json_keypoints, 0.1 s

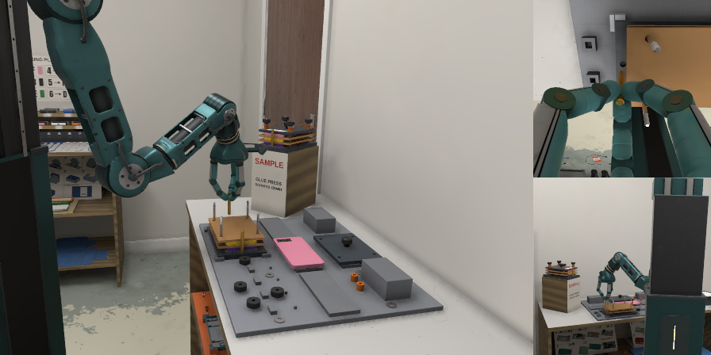R 297 324 111, 1 3 -100, -8 -100 -4, 3, tips 0 -11 152, 7 4 152, -8 5 152. Base. Camera 567 -718 425, -16 96 -24, 98 17 3
{"arm": {"points": [295.8, 320.3, 230.6, 297.6, 335.7, 111.0, 295.8, 313.2, 110.2], "thumb": [0.0, -11.0, 151.8], "index": [7.0, 4.0, 151.9], "middle": [-8.4, 4.9, 151.8]}, "base": [0.0, 0.0, 0.000]}

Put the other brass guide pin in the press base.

{"arm": {"points": [295.7, 319.3, 214.4, 297.7, 334.0, 94.9, 296.1, 314.1, 94.1], "thumb": [0.0, -1.8, 147.1], "index": [-5.3, -2.8, 143.9], "middle": [3.7, -3.2, 144.7]}}
